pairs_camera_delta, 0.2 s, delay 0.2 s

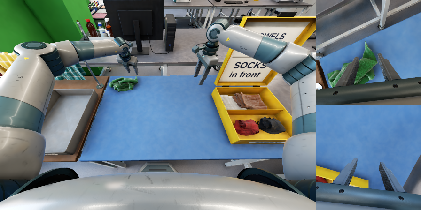R 250 -162 653, 0 58 81, -17 -80 57, 66. L -198 -264 836, 3 24 97, 97 24 -9, 56. Base. Head 0 54. Camera 655, 0 -58 -82

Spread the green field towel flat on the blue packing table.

R: position x=+0 y=+0 z=+0 | L: position x=+2 y=-5 z=+20 rotation rx=+1.5 ry=-3.1 rz=-9.0 | base forward=+0 left=+0 turn_left=+0.0
